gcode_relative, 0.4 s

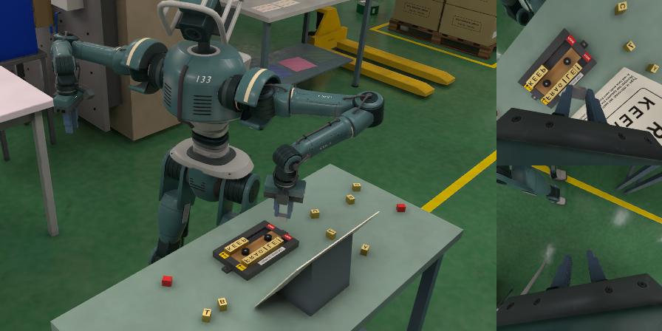R 291 -328 261, 0 1 -100, 95 33 0, 28. L 209 399 169, -18 -5 -98, -30 95 0, 25. Base. Camera 1483 946 1163, -76 -40 -52, -49 87 6

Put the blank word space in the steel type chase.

T2 G91 G1 X-1.1 Y-78.1 Z-73.4 A-0.6 B1.2 C-23.7 S16.6
